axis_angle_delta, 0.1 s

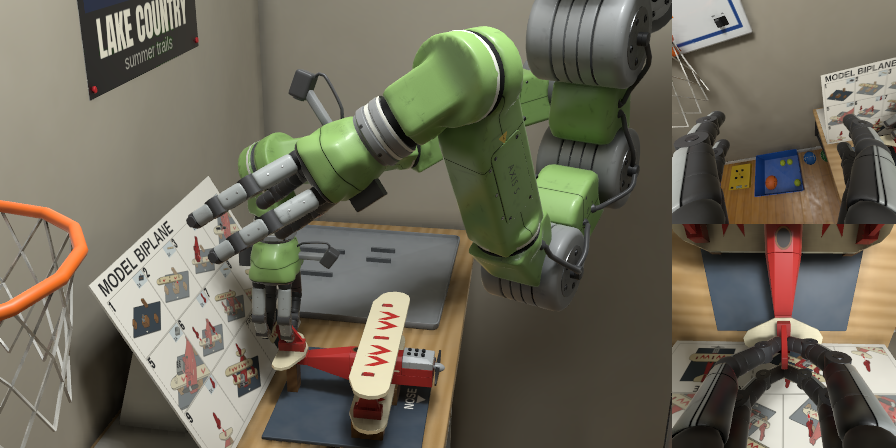R 478 237 105, 1 2 -100, -26 97 2, 0, tips 19 -7 145, 18 8 146, -18 4 145, -18 -5 145. L 337 544 410, 79 21 -58, 8 -97 -24, 126, tips 18 74 147, 18 -74 147, -18 -74 147, -18 74 147. Base. Camera -54 1204 715, 38 -85 -37, -91 -40 -2

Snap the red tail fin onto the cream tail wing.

right position: -0.1 -0.1 -1.1; rotation: -0.74 0.51 -0.44 0.2; thumb: 0.0 3.1 -2.1; index: 0.0 -4.4 -3.4; middle: 0.0 -4.0 -3.3; ring: 0.0 4.0 -3.2
left position: 0.1 0.1 -0.1; rotation: -0.57 0.83 0.00 0.1
base: 0.0 0.0 0.0
